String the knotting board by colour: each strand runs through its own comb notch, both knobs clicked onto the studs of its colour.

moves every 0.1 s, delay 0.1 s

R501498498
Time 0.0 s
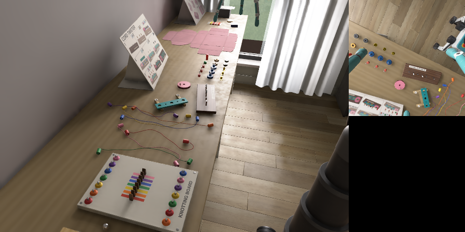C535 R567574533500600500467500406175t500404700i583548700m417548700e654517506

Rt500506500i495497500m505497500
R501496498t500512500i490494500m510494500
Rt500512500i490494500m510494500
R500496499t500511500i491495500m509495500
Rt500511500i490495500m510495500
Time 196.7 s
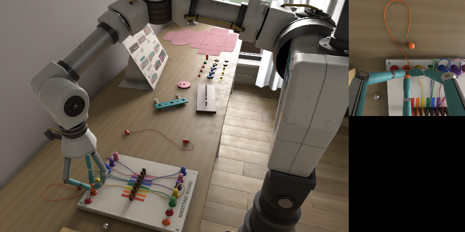C535 R445644370500600503571498570007t500490698i509505698m491505698e491535434

R501505499
R501507499
R501509499
R501511500
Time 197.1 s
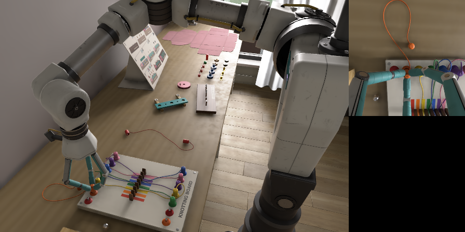C535 R445645370500600503571498570007t500490698i509505698m491505698e491536434

R501514500
R502515500
R502517500
R502514500
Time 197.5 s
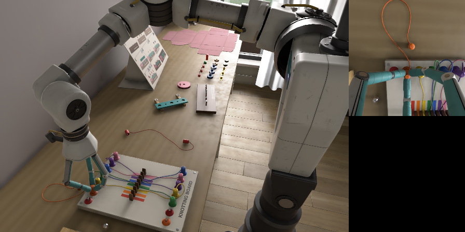C535 R445646370499600503571498570007t500490697i509505698m491505698e491537434

R502513500501500499500
R502509500
R501504499
R501501499
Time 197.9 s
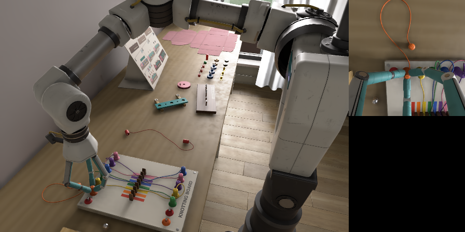C535 R444647370500600504572498570007t500490697i509505698m492505697e491537433

R501498499
R502498499
hold
hold
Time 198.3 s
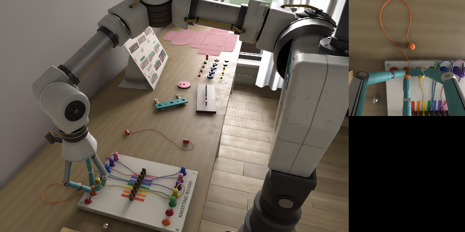C535 R444646370500600504572497570007t500490697i509505698m491505698e491537433

Ri472484486m528484486
Rt500515495i479488491m520488491
R501499499t500503499i494497497m506497498
Rt500495501i504503500m496503501
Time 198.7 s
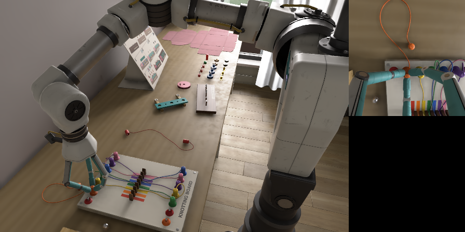C535 R445646370500600504572497570008t500489698i509505699m491505698e491537434

Rt500494502i505504501m494504502
Rt500495501i505504501m494504501
Rt500498501i502502501m497502501
Rm499500500
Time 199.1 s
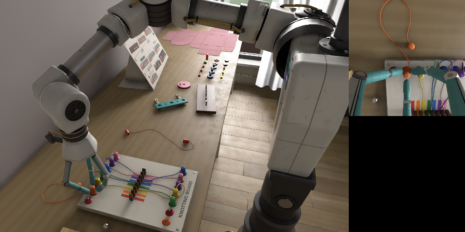C535 R445646370500600504571497570021t500483699i515509699m485509700e491537434

R501498499i500499500m501499500
R501494499e501495500
R500490499t500498500i502501500m498501500
R498485500
R493482502499500500500m498501500
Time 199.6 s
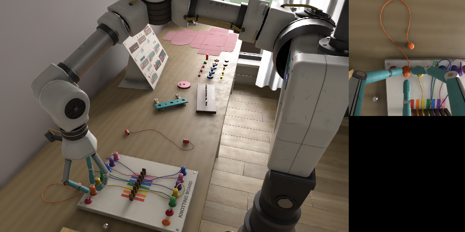C535 R445644370500600504572497570023t500482700i516509699m484509700e491535434

R482483509
R472488515498500500500
R468500517
R471512515498500500500
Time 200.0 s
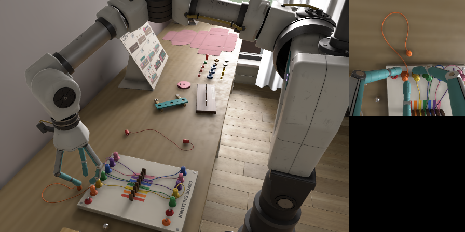C535 R439640373500600502571498570025t500481700i517510700m483510700e492534435

R480517510
R489517505499500501500
R495511502
R499506500
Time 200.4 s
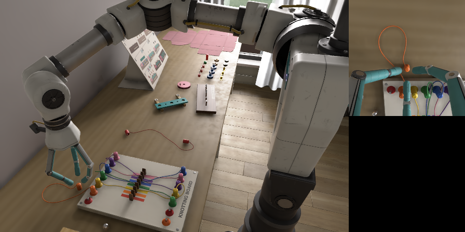C535 R432645376500600501571499570026t500481700i517510700m483510700e491540435

hold
hold
hold
R501505499
R500510499t500502500i498499500m502499500
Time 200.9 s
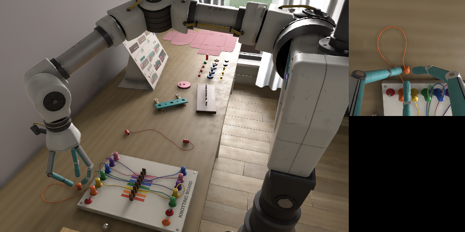C535 R432646376500600501571500570026t500481700i517510700m483510700e491541435

R500513499t500506498i494496498m506496498
R500513499t500501500i498499500m502499500
R501510499t500499500
R501507499i502501501
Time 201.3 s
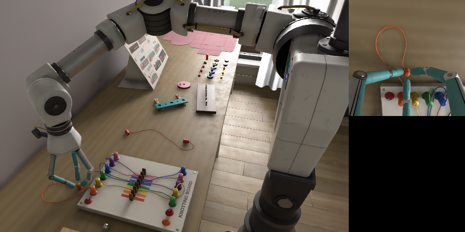C535 R431649376500600501572500570017t500485699i513507699m487507699e490543434

hold
hold
hold
Rt500505500i496498500m505497500
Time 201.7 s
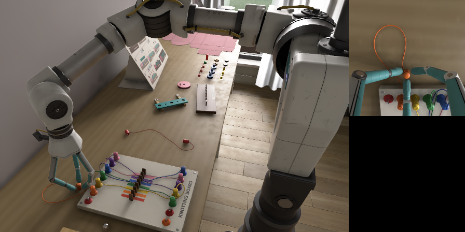C535 R432651376500600501571500570020t500483699i514508699m486508700e490544434

hold
Rt500505500i496498500
Rt500503499i496498498m504498498
Rt500508497i490494496m511494495
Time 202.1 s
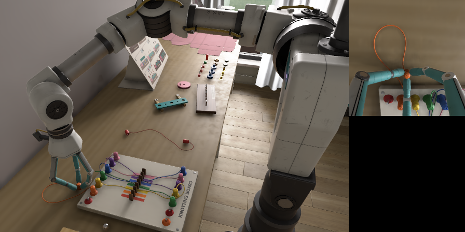C535 R432651376500600501571500570012t500488700i511506700m490506700e490544434

Rt500511496i486492494m515491494
hold
R501497499t500510496i486492494m514491494
R501494498t500511496
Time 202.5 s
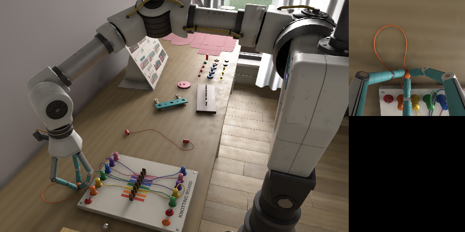C535 R432651376500600501571500570009t500489699i510506699m491505699e490544434

R502490498i485491494m515491494
R505482497m515491493
R509472496t500511496m516490493
R518468491i484491493
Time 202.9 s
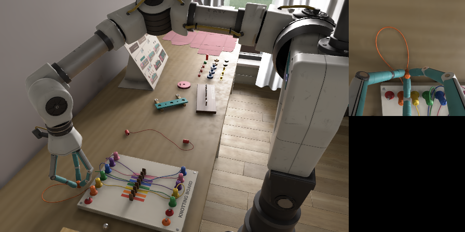C535 R432648376500600501571500570009t500489698i509506699m491505699e491543435

R529471485t500512496e506474507
R540479483i483491493m517490493e506475507
R548488485i483490493m517490492e507477511
R554495489t500513495m518489492e509480514
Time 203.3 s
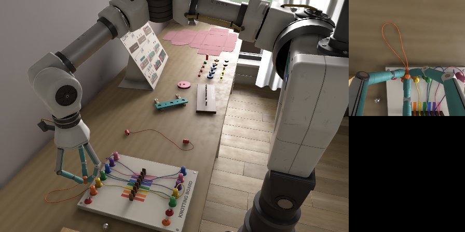C535 R441639372499600501571500570008t500489698i509506699m491505699e492535437

R557500492i482490492
R557501494
R557501494t500514495i481489492m519488491
R556501494
